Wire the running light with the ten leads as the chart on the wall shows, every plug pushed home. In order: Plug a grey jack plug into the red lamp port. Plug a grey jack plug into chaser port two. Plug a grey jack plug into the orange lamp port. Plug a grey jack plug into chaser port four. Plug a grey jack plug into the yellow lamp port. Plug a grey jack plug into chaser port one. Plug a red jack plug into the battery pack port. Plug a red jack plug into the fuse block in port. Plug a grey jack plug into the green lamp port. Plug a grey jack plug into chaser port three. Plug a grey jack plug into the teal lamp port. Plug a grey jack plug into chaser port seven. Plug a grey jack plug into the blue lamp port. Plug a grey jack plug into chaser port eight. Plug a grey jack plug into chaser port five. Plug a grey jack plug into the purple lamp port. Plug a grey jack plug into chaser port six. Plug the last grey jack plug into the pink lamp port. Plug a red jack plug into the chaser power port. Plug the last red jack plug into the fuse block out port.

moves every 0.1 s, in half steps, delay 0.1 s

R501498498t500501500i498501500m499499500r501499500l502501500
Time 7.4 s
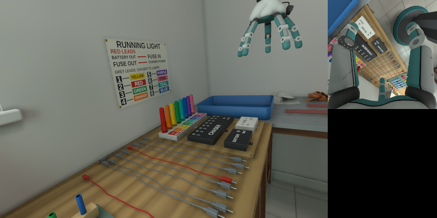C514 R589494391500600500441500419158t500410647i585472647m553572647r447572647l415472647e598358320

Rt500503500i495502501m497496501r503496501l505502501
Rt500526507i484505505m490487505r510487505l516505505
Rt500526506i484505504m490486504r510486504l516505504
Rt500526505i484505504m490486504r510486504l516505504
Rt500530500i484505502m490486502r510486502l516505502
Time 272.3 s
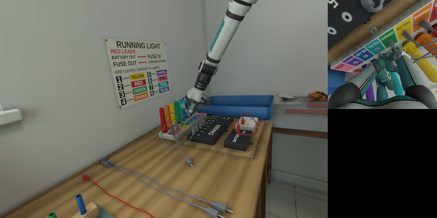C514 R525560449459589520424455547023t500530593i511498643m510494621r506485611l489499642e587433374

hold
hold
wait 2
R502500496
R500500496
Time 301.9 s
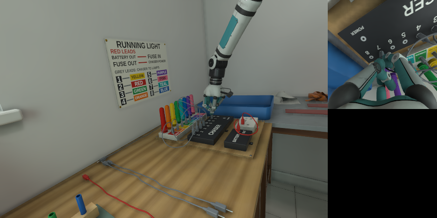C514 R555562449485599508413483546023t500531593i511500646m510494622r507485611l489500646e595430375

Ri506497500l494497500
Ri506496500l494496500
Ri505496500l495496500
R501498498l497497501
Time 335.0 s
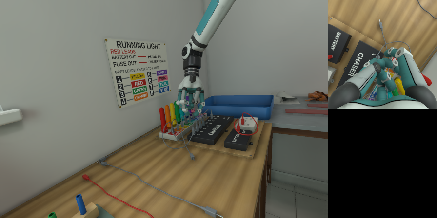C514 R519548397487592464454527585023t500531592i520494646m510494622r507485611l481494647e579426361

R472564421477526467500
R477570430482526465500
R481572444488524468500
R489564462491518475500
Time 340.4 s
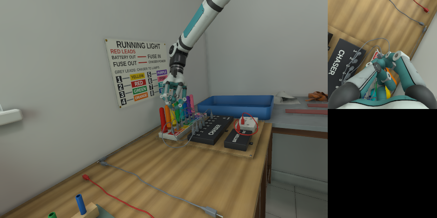C514 R504537413473589463445518582023t500531592i508500641m509494622r507485611l486497645e576433367

R529468577549464545500
R539478574554464539500
R549484570558464532500
R560494562560464524500
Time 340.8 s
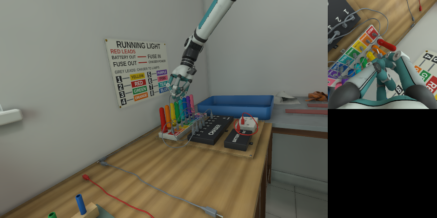C514 R511531432450586487426465557023t500531593i508500641m509494622r507485610l486497645e588424366

R569502558560466515500
R580512555557470508500
R587520550551474503500
R595532543538482500500
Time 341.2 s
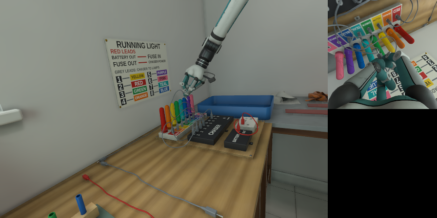C514 R525533443444583508421444524023t500531593i508500641m509494622r507485610l486497645e595421365

R601542537523488499500
R604552531512494500500
R602560526
R591568520
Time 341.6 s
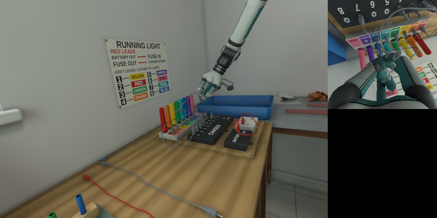C514 R546543451443581516419441509023t500531592i508500641m509494622r507485610l486497645e603422369

R576572514
R551564507
R528552504
R509532500
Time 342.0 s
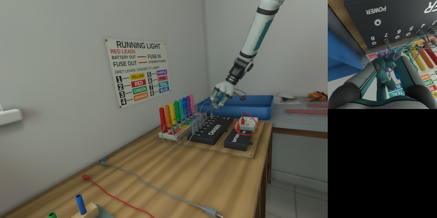C514 R560557455443581516420441509023t500531593i508500641m509494622r507484610l486497645e608429378

R500514500
hold
R501498498
hold
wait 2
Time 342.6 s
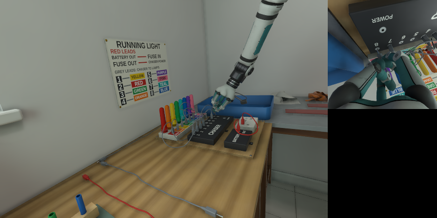C514 R561561455443581516419442509023t500531593i508500641m509494622r507485610l486497645e609432381

R496498498
R494500499
R493502501498502499500
R494504503
R494504503500500500500
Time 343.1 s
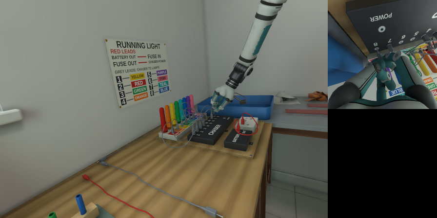C514 R559561455444581516419442510023t500531592i508500641m509494622r507485611l486497645e608432381

R495502502
R495502502
R496502503
R503502499503500504500
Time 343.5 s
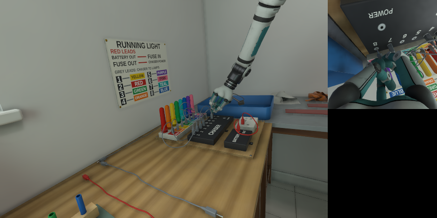C514 R558563456444581516419442510023t500531593i508500641m509494622r507485610l486497645e607434382

R509502496504500509500
R515502492504500514500
R518502492503500515500
R517502493504500514500
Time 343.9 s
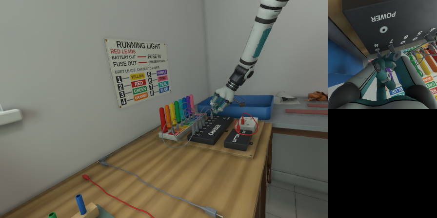C514 R560563456438577518423436508023t500531593i508500641m509494622r507485610l486498645e610435383

R512502495503500511500
hold
hold
hold
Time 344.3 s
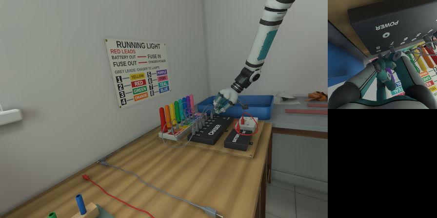C514 R561563455433572519428431507023t500531592i508500641m509494622r507485610l486498645e612436384

R502504496
R502508496
R502510496
R501510498
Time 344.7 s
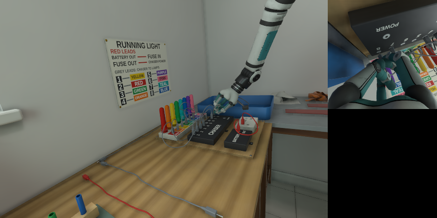C514 R562564455433572519428431507023t500531593i508501640m509494622r507484610l486500645e612436384

R501508498
R501508498
hold
hold
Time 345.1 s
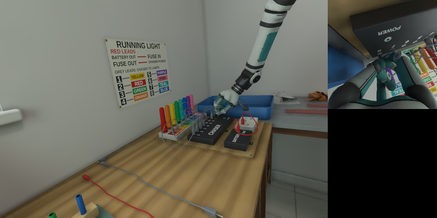C514 R562565455433572519428431507023t500531592i508501640m509494622r507485611l486501645e612437385

hold
Ri506498500l494498500
hold
Ri506498500l494498500
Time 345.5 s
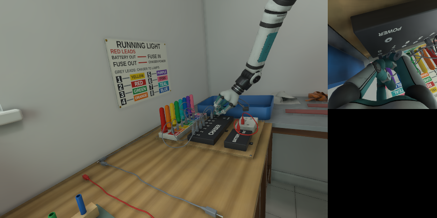C514 R562566455433572519428431507023t500531593i510500640m510494621r507484610l485500644e612437385

R501498498i507498500r506498489l494498500
Ri509496504l497496501
Ri505496505l499496502
Ri500497503l501496502
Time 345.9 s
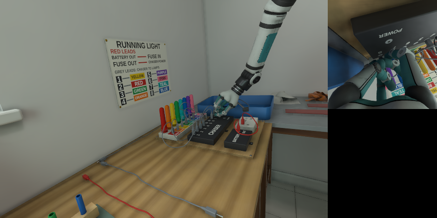C514 R562566455434572519428432507023t500531592i519497642m510494622r507485610l479497645e612437385

Ri499498503
Ri500499502l502499501
hold
hold
R498494499498500492500i500499501
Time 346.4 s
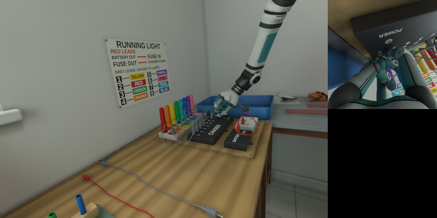C514 R562566455434572519428432507023t500531593i519494646m510494622r507484610l480494647e612437385

R496488500493502483500i500498502
R493482501488504473500i500498501
R490478501485504465500i499500500
R489476503486504463500i500501499
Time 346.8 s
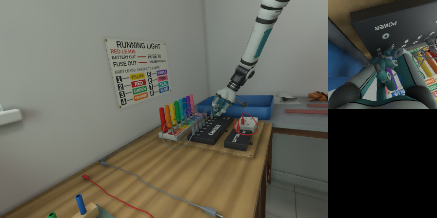C514 R561564455445582515418444513023t500531592i520493648m510494622r507485610l481494647e609435383

R491478504488504464500
R495484502488502471500
R497488501491502479500
R500492500495502488500
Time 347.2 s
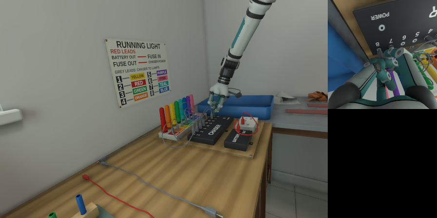C514 R560561456466594508408465519023t500531593i519494647m510494622r507485610l481494647e602432380

hold
hold
Ri493502500l507502500
hold
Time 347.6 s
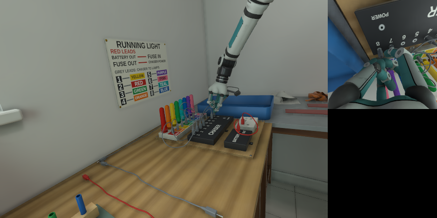C514 R560560456470595507407469520023t500531592i519494647m510494622r507485610l481494647e601433379

Ri493502499l508502499
Ri490503497l510503496
Ri490503496l511503495
Ri490503496l510503495
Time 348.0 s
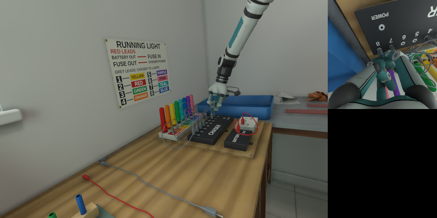C514 R560560456470595507407469520023t500531593i510497646m510494622r507485610l491497645e601433379

Ri489504494l511503494
Ri489503494
Rl511502494
hold
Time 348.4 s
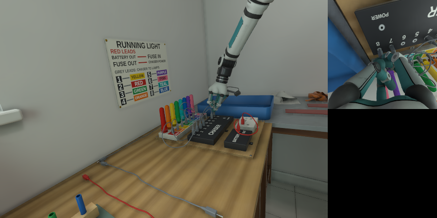C514 R560560456470595507407469520023t500531592i509498646m510494622r507485610l491499646e601433379

hold
R500502500i489501494
R500506500
R503510499
R504514497
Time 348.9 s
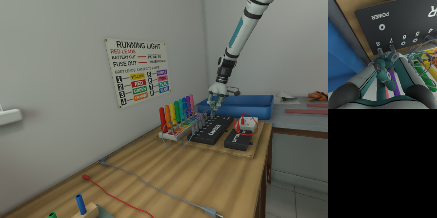C514 R560561456469595507407469520023t500531592i509499646m510494622r507485610l491499645e601433380

R504516497
R504520497i489498495l510498495
R505522496
R503524495i489497495l510498495
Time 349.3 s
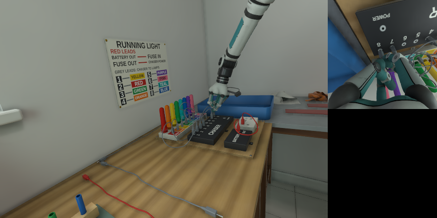C514 R560561456469595507407468519023t500531593i509502645m509494622r507485610l492502645e601433380

R505522496
R504514497
R504514497
R505514496
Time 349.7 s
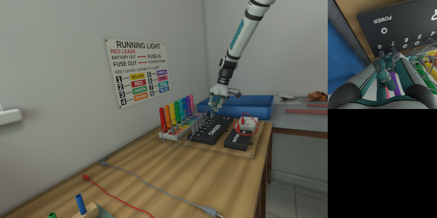C514 R561563456469595507407468520023t500531592i510503645m509494622r507485610l492503644e602434380

hold
Rl510496496
Ri489495496
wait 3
R502508496
R502502496
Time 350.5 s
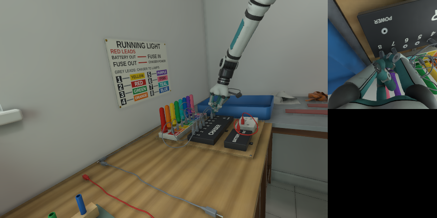C514 R561563456469595507407468520023t500531592i510503645m509494622r507485611l492503644e602434380

R502498496
R505494496
Rl510498495
Ri489499494l510500494
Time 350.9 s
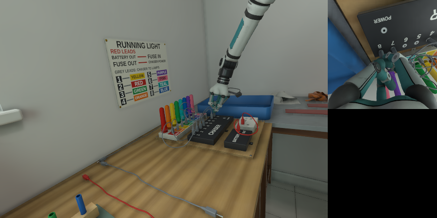C514 R561562456469595507407469520023t500531593i510500646m509494622r507485610l492500646e602433380

R502498496
hold
Ri507498501l493498501
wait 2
Ri506497500l494497500
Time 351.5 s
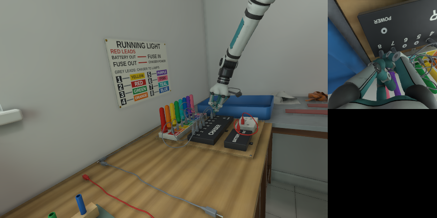C514 R562562456469595507407469520023t500531592i514499646m510494622r507485610l487499646e602433380

R501498498i505496500l494496500
Rl495496500
Rl497497501
hold
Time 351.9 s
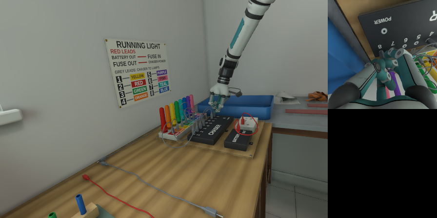C514 R562562456470595507407469520023t500531593i519495646m510494622r507485610l482496646e602433380

Ri500499500
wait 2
R502486496501496498500
R499468493505490496500
R487442482511476492500
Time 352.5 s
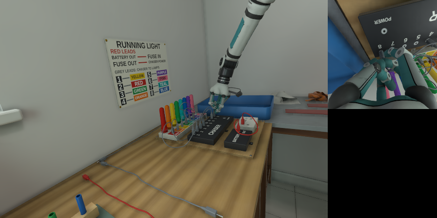C514 R562560456470595506406470517023t500531593i520494646m510494622r507485610l480494647e602431378

R474426468518460487500
R455428453522448485500
R437440440523442483500
R424456436525440484500
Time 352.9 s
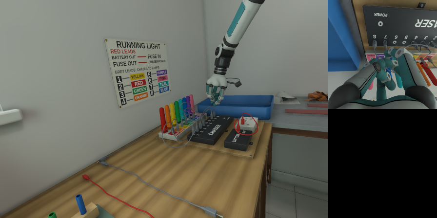C514 R556548450475596511403477489023t500531593i520494646m510494622r507485610l480494647e600423369

R417466434524442486500
R414478433523444487500
R411486433523444487500
R410492435522444489500
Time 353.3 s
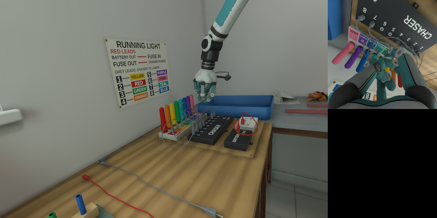C514 R536540434480596520419495442023t500531592i520494646m510494622r507485610l480494647e592415355

R410496435522444489500
R410502435521446491500
R408506434521448491500
R406510438521448491500
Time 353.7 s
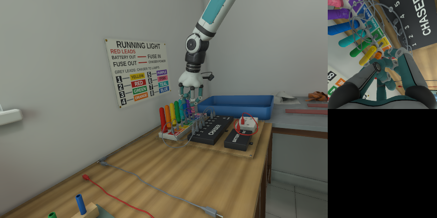C514 R519540422479594526445511417023t500531593i520494646m510494622r507485610l480494647e586415350

R405512439520446493500
R407518440518448492500
R407520440520448493500
R407524440520448493500
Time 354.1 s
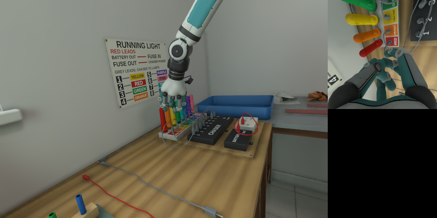C514 R498543409475592531482527405023t500531592i520494646m510494622r507485610l480494647e576418345

R406524442519450494500
R407528445519450494500
R406530447521450495500
R407534449521450495500
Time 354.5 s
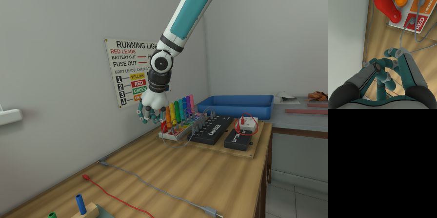C514 R477549397468589533520541411023t500531593i520494646m510494622r507485610l480494647e565425341

R409538450520452497500
R408542452520452497500
R409544453521452495500
R414548458518454496500
